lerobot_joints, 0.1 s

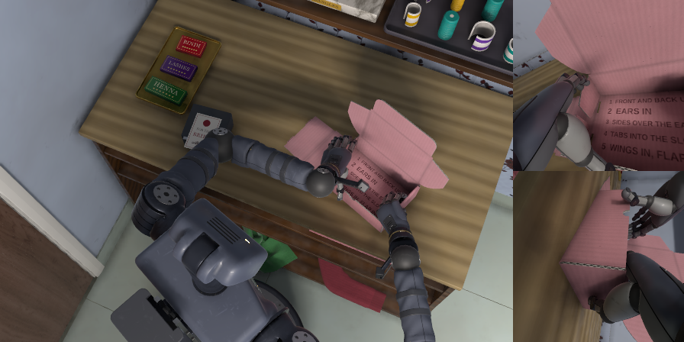R joints 48 49 -68 105 52 -24 -48, 588 -111 36, 76 7 -64, -1 100 9, 9, tips 16 37 123, 21 60 125, 4 61 125, -12 63 121, -28 60 110. L joints 52 21 -66 108 12 -104 98, 553 61 62, 20 -13 -97, -84 -53 -10, 96, tips 15 36 106, 21 -129 107, 4 -131 108, -12 -131 104, -31 -124 85. Torso joints 620. Base. Camera -53 -334 1749, 23 31 -92, 74 -67 -4
{"right_j1.pos": 48.3, "right_j2.pos": 48.7, "right_j3.pos": -67.9, "right_j4.pos": 105.0, "right_j5.pos": 52.4, "right_j6.pos": -24.5, "right_j7.pos": -48.2, "right_grip.pos": 9, "right_thumb_x.pos": 15.8, "right_thumb_y.pos": 36.8, "right_thumb_z.pos": 122.8, "right_index_x.pos": 20.6, "right_index_y.pos": 59.9, "right_index_z.pos": 124.7, "right_middle_x.pos": 4.0, "right_middle_y.pos": 60.7, "right_middle_z.pos": 124.8, "right_ring_x.pos": -12.0, "right_ring_y.pos": 63.1, "right_ring_z.pos": 120.6, "right_little_x.pos": -27.9, "right_little_y.pos": 59.7, "right_little_z.pos": 109.5, "left_j1.pos": 52.4, "left_j2.pos": 21.2, "left_j3.pos": -65.7, "left_j4.pos": 108.3, "left_j5.pos": 12.4, "left_j6.pos": -104.1, "left_j7.pos": 97.6, "left_grip.pos": 100, "left_thumb_x.pos": 15.1, "left_thumb_y.pos": 36.4, "left_thumb_z.pos": 106.2, "left_index_x.pos": 21.0, "left_index_y.pos": -129.3, "left_index_z.pos": 107.3, "left_middle_x.pos": 4.3, "left_middle_y.pos": -130.8, "left_middle_z.pos": 107.9, "left_ring_x.pos": -12.5, "left_ring_y.pos": -130.9, "left_ring_z.pos": 104.2, "left_little_x.pos": -30.6, "left_little_y.pos": -124.1, "left_little_z.pos": 84.6, "t1.pos": 620.3, "forward.pos": 0.0, "left.pos": 0.0, "turn_left.pos": 0.0}

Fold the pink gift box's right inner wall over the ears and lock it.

{"right_j1.pos": 49.7, "right_j2.pos": 48.0, "right_j3.pos": -71.6, "right_j4.pos": 101.3, "right_j5.pos": 57.2, "right_j6.pos": -20.1, "right_j7.pos": -53.8, "right_grip.pos": 0, "right_thumb_x.pos": 18.8, "right_thumb_y.pos": 65.8, "right_thumb_z.pos": 108.8, "right_index_x.pos": 19.6, "right_index_y.pos": 42.9, "right_index_z.pos": 117.7, "right_middle_x.pos": 4.1, "right_middle_y.pos": 53.8, "right_middle_z.pos": 121.7, "right_ring_x.pos": -12.0, "right_ring_y.pos": 61.1, "right_ring_z.pos": 120.6, "right_little_x.pos": -26.8, "right_little_y.pos": 57.0, "right_little_z.pos": 108.5, "left_j1.pos": 52.0, "left_j2.pos": 21.1, "left_j3.pos": -65.4, "left_j4.pos": 106.7, "left_j5.pos": 13.7, "left_j6.pos": -102.9, "left_j7.pos": 97.1, "left_grip.pos": 100, "left_thumb_x.pos": 14.2, "left_thumb_y.pos": 34.8, "left_thumb_z.pos": 107.6, "left_index_x.pos": 20.9, "left_index_y.pos": -129.5, "left_index_z.pos": 107.2, "left_middle_x.pos": 2.3, "left_middle_y.pos": -122.7, "left_middle_z.pos": 112.0, "left_ring_x.pos": -12.4, "left_ring_y.pos": -130.8, "left_ring_z.pos": 104.3, "left_little_x.pos": -30.4, "left_little_y.pos": -124.5, "left_little_z.pos": 84.0, "t1.pos": 619.9, "forward.pos": 0.0, "left.pos": 0.0, "turn_left.pos": 0.0}
